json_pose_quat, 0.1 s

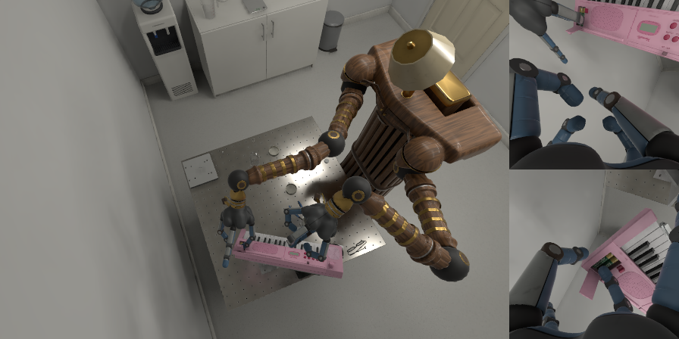R 895 271 584, 31 59 -74, -84 54 8, 33, tips 0 -27 179, 145 0 158, -1 26 178, -146 0 158. L 716 381 778, 75 17 -64, -63 -12 -77, 14, tips 0 0 179, 35 0 132, 0 -34 133, -34 0 132. Camera 879 525 1773, -13 -41 -90, -93 36 -3
{"right": {"position": [0.895, 0.271, 0.584], "rotation": [0.296, -0.435, 0.826, 0.204], "gripper": 0.033, "thumb": [0.000, -0.027, 0.179], "index": [0.145, 0.000, 0.158], "middle": [-0.001, 0.026, 0.178], "ring": [-0.146, 0.000, 0.158]}, "left": {"position": [0.716, 0.381, 0.778], "rotation": [0.333, -0.702, 0.574, -0.260], "gripper": 0.014, "thumb": [0.000, 0.000, 0.179], "index": [0.035, 0.000, 0.132], "middle": [0.000, -0.034, 0.133], "ring": [-0.034, 0.000, 0.132]}}

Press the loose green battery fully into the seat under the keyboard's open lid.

{"right": {"position": [0.886, 0.259, 0.598], "rotation": [0.296, -0.435, 0.826, 0.203], "gripper": 0.050, "thumb": [0.000, -0.032, 0.179], "middle": [0.000, 0.040, 0.181], "ring": [-0.145, 0.000, 0.158]}, "left": {"position": [0.716, 0.382, 0.778], "gripper": 0.015, "thumb": [0.000, 0.001, 0.179]}}
